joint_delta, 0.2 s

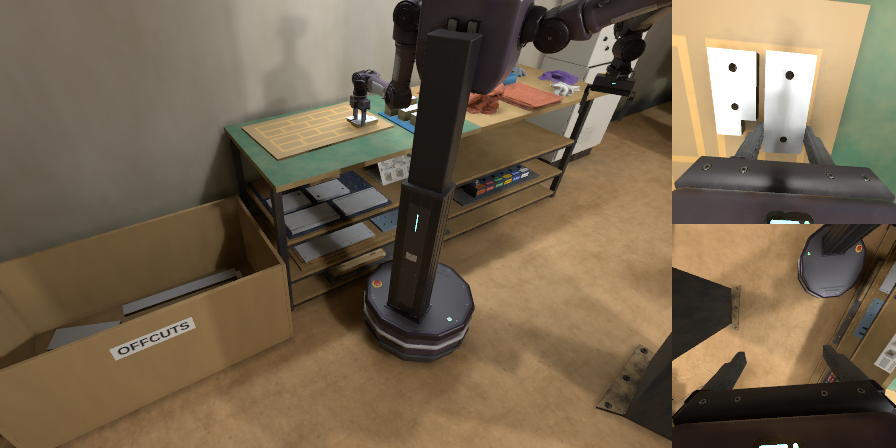R joints 14 119 -30 131 -61 13 123, 301 -413 1137, 0 0 -100, 0 100 0, 110. L joints 4 4 51 83 26 -89 81, 302 557 879, 0 0 -100, -37 -93 0, 54. Torso joints 912. Base. Camera -1261 -409 1635, 65 46 -61, 58 -82 0

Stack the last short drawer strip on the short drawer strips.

R500500499500500500499500 L485513459548521445520490 B500500500
